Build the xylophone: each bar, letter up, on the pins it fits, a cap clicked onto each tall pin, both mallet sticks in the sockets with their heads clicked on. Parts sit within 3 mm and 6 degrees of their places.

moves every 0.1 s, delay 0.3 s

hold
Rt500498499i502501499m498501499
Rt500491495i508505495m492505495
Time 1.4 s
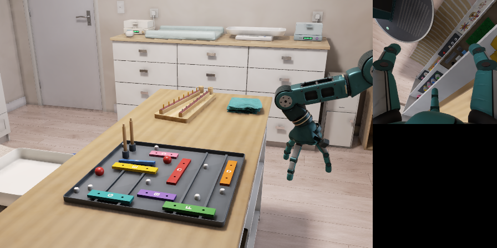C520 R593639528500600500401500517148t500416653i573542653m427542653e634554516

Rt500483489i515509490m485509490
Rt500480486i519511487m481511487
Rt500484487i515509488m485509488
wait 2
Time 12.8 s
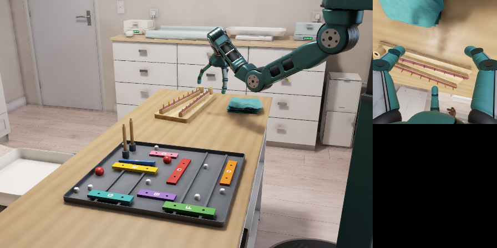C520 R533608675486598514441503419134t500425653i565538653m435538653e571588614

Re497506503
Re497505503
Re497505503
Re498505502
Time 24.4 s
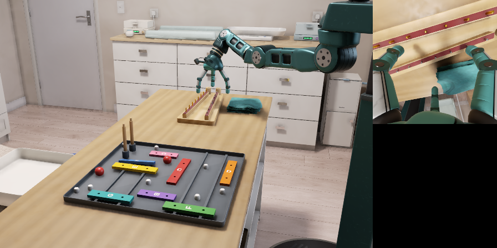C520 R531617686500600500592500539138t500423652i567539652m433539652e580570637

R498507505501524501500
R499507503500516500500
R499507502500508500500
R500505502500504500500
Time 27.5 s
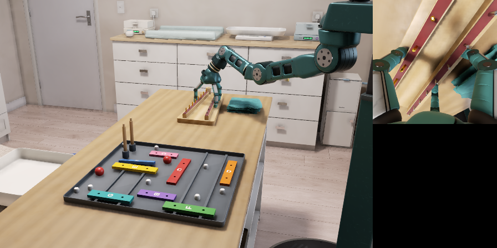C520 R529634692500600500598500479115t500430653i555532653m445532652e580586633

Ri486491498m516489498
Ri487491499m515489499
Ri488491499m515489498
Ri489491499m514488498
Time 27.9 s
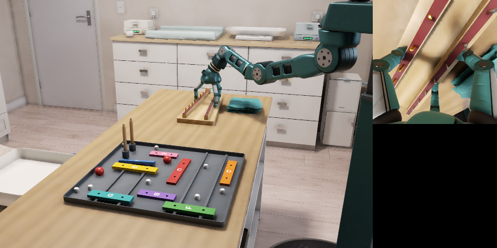C520 R529634692500600500598500479105t500428652i547527653m452528653e580586633

R498499498i489490498m514488498
R498499495i489490498m513487498
R497499491i490489499m512487499
R496499487i491489499m512486498
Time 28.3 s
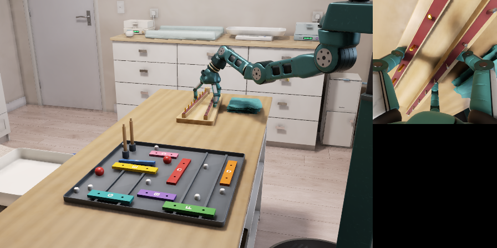C520 R529634692501600500598500479105t500428652i547527653m452528653e580585633

R495499481i492489499m511485498
R493500476i494489499m510485498
R492500473i494489499m509484498
R492500470i496489499m508484498
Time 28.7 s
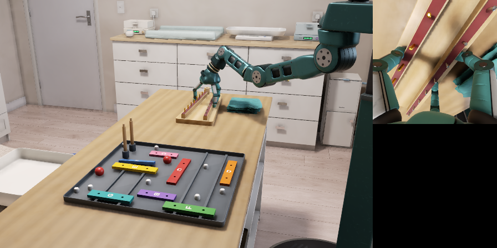C520 R528634690501600501598499479103t500427651i545526653m453527653e580589631

R491500467t500525502i496489500m508484499
R490500465i497489500m507484499
R490500464i498488500m507484499
R490500464i498488499m507484499
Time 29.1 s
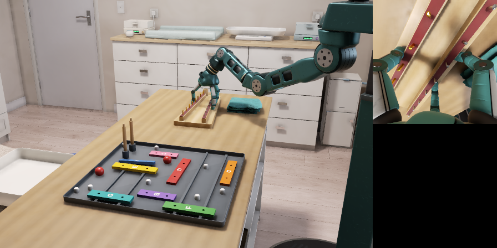C520 R526634681501600501598500478102t500426651i545526652m453527652e579597625

R490500464i498487499m506484499
R490500465i499487499m506485499
R491500465i499487499m506485499
R490500464i499487499m506485499
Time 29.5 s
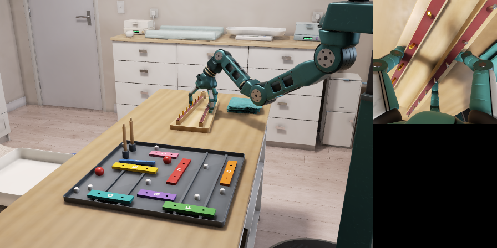C520 R522634669500600501598500479102t500426651i545526653m454527652e577605618

R491500465i499487499m506485499
R491500465i499487500m506485499
R491500465499499500500i499487500m506485499
R491500465i499487500m506485499
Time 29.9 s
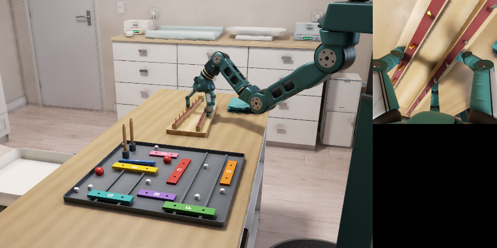C520 R519634656500600501598500479103t500426651i545526652m454527652e575610611

R491500467i498486499m506485499
R492500470i498486499m506485499
R493500474t499526502i498486499m506485499
R495500478t499526502i499487499m506485499
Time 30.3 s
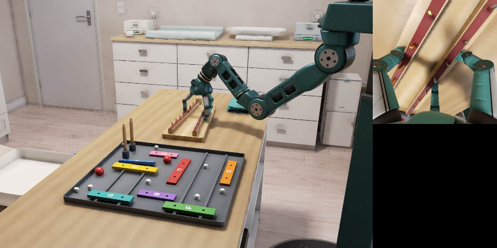C520 R516634644501600501598499479103t500426651i545526653m454527652e574614605

R496500483t499526502i499487499m506485499
R497500487t499526502i499487500m506485499
R497500490t499526502i499487500m506485499
Rt499526502i499487500m506485499
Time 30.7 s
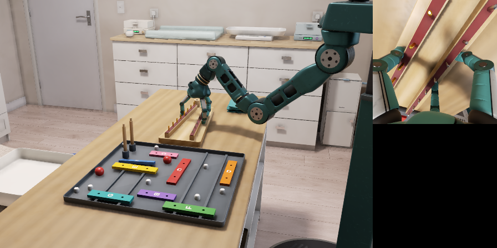C520 R513634635501600501598499479103t500426651i545526652m454527652e573616600

Rt499526502i499487499m507485499
Rt499526502i499487499m507485499
Rt499519502i497494500m505489499
R500500498t500506501i500497500m502496500
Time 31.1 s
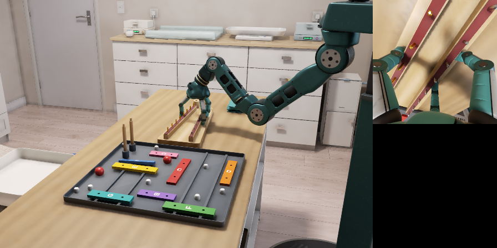C520 R512634632501600500598499479103t500426651i545526652m454527652e572616598

Rt500499500i501500500m499500500
Rt500499500i501501500m499501500
Rt500499500i502501500m498501500
Rt500499500i503502500m497502500
Rt500498500i507504500m493504500
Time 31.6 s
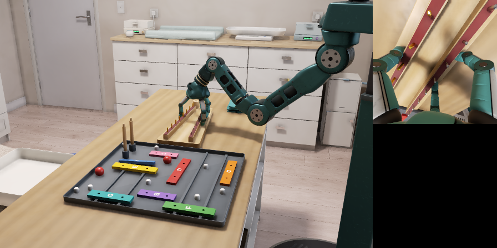C520 R512634631501600500598499479105t500424651i545526652m453527652e572616598

Rt500497501i517510500m485509500
Rt500494501i518510500m483510500
Rt500496502i514508500
Rt500501501
Rt500505501
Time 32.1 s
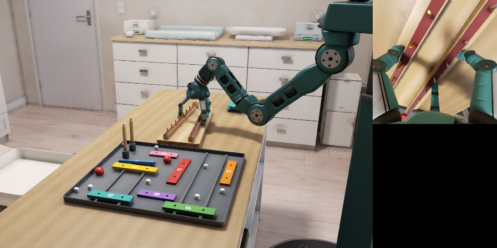C520 R512634631500600500598500479119t500421651i553531653m446531653e572616598

Rt500505500
Rt500503500
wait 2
R500499500
R500498500
R500495500
R500491500
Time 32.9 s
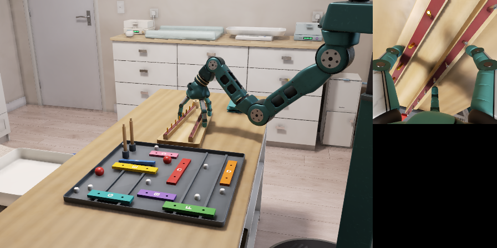C520 R512634631500600500598500479138t500422652i567539653m433538653e572616598

R500486500
R500482500
R500481500
R500483500
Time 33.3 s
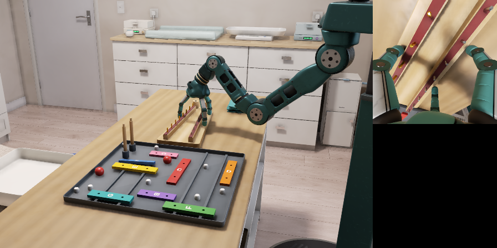C520 R512632631500600500598500479138t500422652i567539653m433538653e571615599

R500488500
R500494500
hold
R500499500
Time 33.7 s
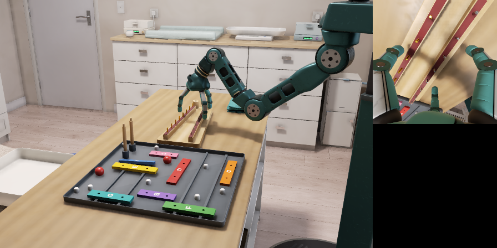C520 R512624631500600500598500479138t500422653i567539653m433538653e569612601

hold
hold
hold
R497498493500497500500t500505500i496498500m504498500
R494495485500494501500
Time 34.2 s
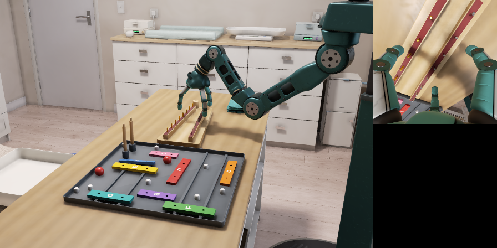C520 R512623631500600500598500479138t500422653i567539653m433538653e568611601

R490492475500490501500i496498500m504498500
R486491466500485501500t500502500i497498500m502499500
R482492457500480501500t500502500
R481495452500477501500t500501501i495497501m505497501
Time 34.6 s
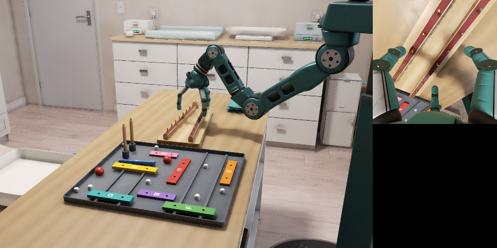C520 R510621627500600500599500485130t500427653i564537653m437536653e567611600

R480498451499474502500t500499500i499500500m501500500
R480499451499472502500t500503501i495497501m505497501
R480499451499471502500t500511501i487493501m512493501
R480500451499471502500t500501499i502501499m498501499
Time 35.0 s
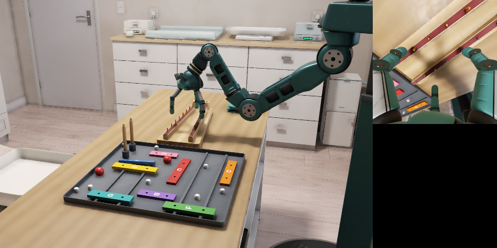C520 R502618608498600500599502517124t500428653i560535653m440535653e562609593

R480501451498471501500t500497499m495503499
R479502451498471501500
R479504451498472502500
R480508451498473502500
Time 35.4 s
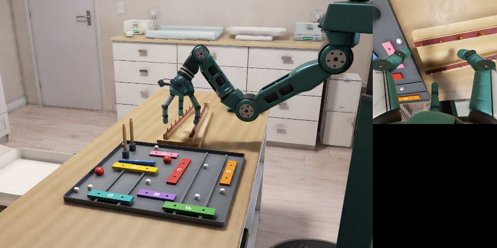C520 R493618587496600498582504557113t500433653i555532654m444532654e557607585

R480512452498474501500
R481515454498476501500
R484516461498481501500
R487516469498486501500
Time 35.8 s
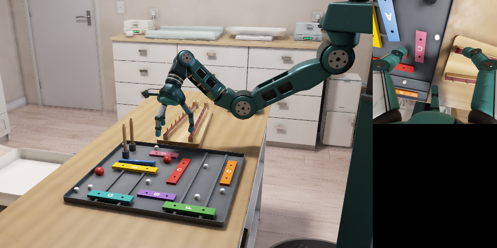C520 R484621565496600494551507585125t500429653i561535652m439535653e551601577

R491513480499492501500
R495509489500497500500
R498505495500499500500
R499502498
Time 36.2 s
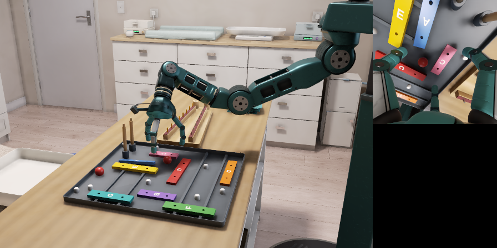C520 R478628550498600491527509596125t500429653i561535652m439535653e546595569

R500501499
hold
hold
hold
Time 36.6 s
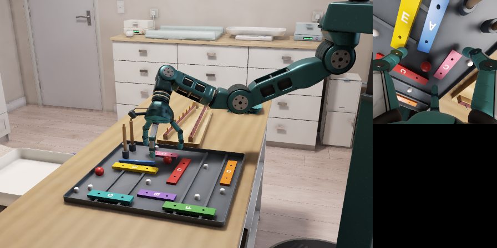C520 R476630547498600491526509596125t500429653i561535652m439535653e545593567

R500503500
R501507500
R501510499500499500500
R501512499
R501512499
R500510500
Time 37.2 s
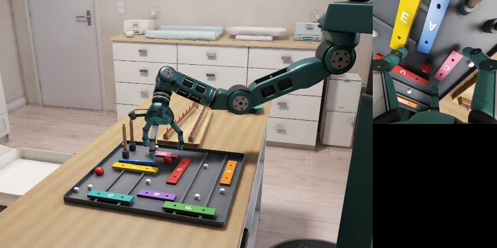C520 R477631547498600491526509596125t500429653i561535652m439535653e546594567

R500508500
R500506500
R500504500
R500503500
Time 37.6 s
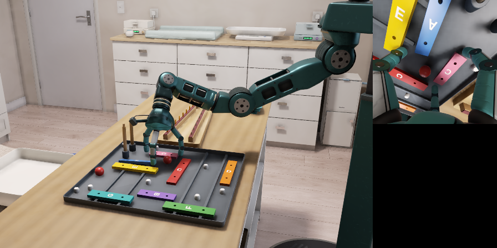C520 R477636547498600491525509596125t500429653i561535652m439535653e547596567

hold
hold
R500501501t500506500i495497500m505497500
Rt500511500m509495500
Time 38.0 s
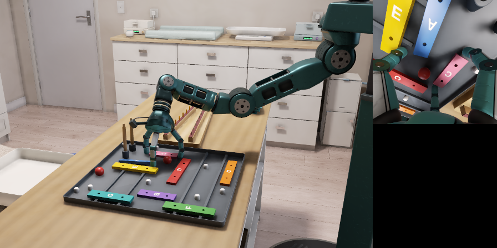C520 R477638547498600491525509596125t500429653i561535652m438536653e547596567

Ri495497500m509495500
Rt500501500i494497501m505497500
Rt500498500i499499501m500500501
Rt500498500
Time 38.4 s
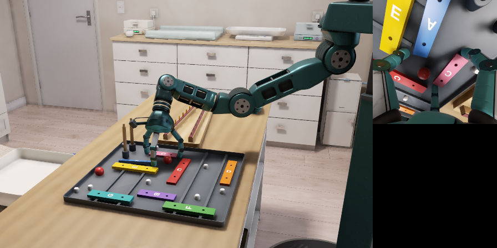C520 R477638547498600491525509596114t500437653i558534652m443533652e547596567

Rt500501499
Rt500503500
Rt500501500i496498500m503498500
Rt500502500i494497500m505497500
Rt500501500
Ri495497501
R500499500i495497501
R500497500
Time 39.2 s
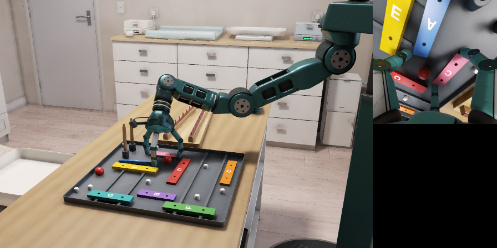C520 R477638547498600491525509596111t500439652i557533652m444532653e547596567

R500493500
R500490500
R500490500
R500492500
